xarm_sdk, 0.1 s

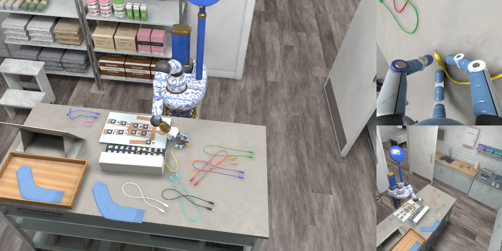R 523 129 24, 2 71 -70, -4 -70 -71, 27, tips 0 -21 147, 19 11 147, -18 11 147. Base. Camera 1864 322 1796, -64 -8 -76, -14 99 1
arm.set_servo_cartesian([522.9, 128.8, 23.8, -134.7, 0.7, -2.4])
arm.set_gripper_position(162)
arm.move_thumb(0.0, -21.3, 146.8)
arm.move_index(18.7, 11.2, 147.0)
arm.move_middle(-18.5, 11.1, 146.7)
base.move(0.0, 0.0, 0.0)

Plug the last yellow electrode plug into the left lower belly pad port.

arm.set_servo_cartesian([521.2, 128.8, 34.5, -134.7, 0.7, -3.4])
arm.set_gripper_position(151)
arm.move_thumb(0.0, -20.9, 146.5)
arm.move_index(17.7, 10.3, 146.0)
arm.move_middle(-17.5, 10.1, 145.7)
